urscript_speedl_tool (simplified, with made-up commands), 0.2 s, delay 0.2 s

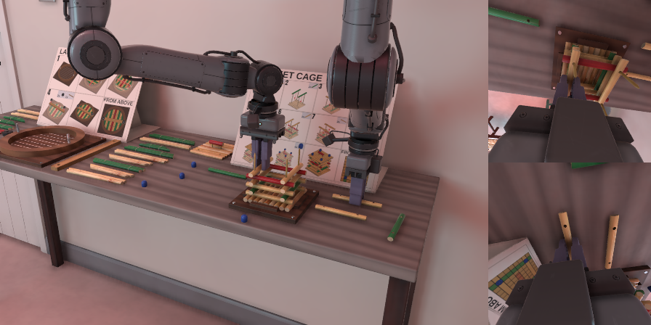R 280 488 982, 0 100 0, -45 0 -89, 12. L 47 409 1005, 0 100 0, 89 0 -45, 12. Base. Camera 501, 0 38 93, 100 -1 0

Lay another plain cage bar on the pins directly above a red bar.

right: speedl(in_tool([0.000, 0.000, 0.000, 0.00, 0.00, 0.00]), a=5)
right: rq_move(255)
left: speedl(in_tool([0.000, 0.000, 0.000, 0.00, 0.00, 0.00]), a=5)
left: rq_move(190)
set_base([0.000, 0.000, 0.00])
